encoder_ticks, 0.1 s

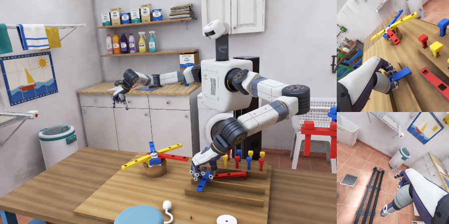R joints 72 51 -61 103 43 -112 94, 582 -339 151, 3 2 -100, 51 -86 0, 72, tips 16 -12 123, 15 105 123, 6 43 75, -10 40 66, -22 39 59. L joints 43 87 -51 83 120 -60 -60, 480 527 58, 0 0 -100, -71 70 0, 16, tips 15 -31 124, 24 -62 126, 6 -63 125, -10 -40 64, -21 -39 58. Torso joints 715. Base. Camera 901 1292 570, -35 -89 -28, -92 38 -8
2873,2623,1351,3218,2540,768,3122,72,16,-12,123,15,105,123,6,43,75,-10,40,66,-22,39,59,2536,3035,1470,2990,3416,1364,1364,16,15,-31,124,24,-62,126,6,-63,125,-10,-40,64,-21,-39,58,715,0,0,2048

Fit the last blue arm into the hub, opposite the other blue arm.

2872,2623,1351,3217,2539,769,3122,71,15,-12,123,15,105,123,6,43,75,-10,40,66,-21,39,59,2581,3021,1502,3023,3344,1336,1490,1,17,-48,119,23,-53,122,6,-55,122,-10,-40,62,-20,-39,55,715,0,0,2048
